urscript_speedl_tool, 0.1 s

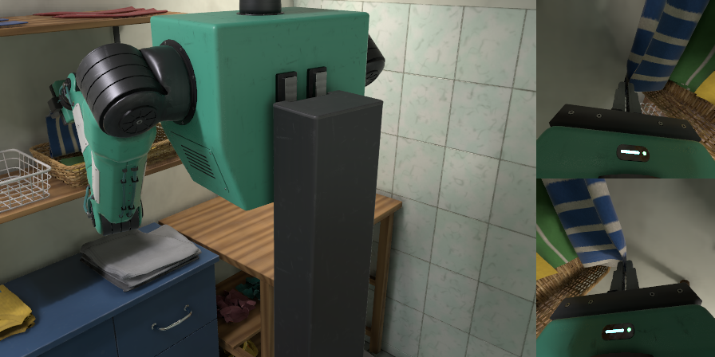R -406 375 1617, -65 45 61, -32 -89 32, 4. L -598 378 1413, -65 46 61, 34 89 -31, 4. Base. Camera 894, 0 38 92, 100 0 0

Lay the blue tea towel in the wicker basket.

speedl(in_tool([0.001, -0.026, 0.024, 0.16, -0.01, -0.02]), a=5) # right
rq_move(255) # right
speedl(in_tool([0.003, 0.028, 0.019, -0.11, 0.02, 0.05]), a=5) # left
rq_move(255) # left
set_base([0.000, 0.000, 0.00])
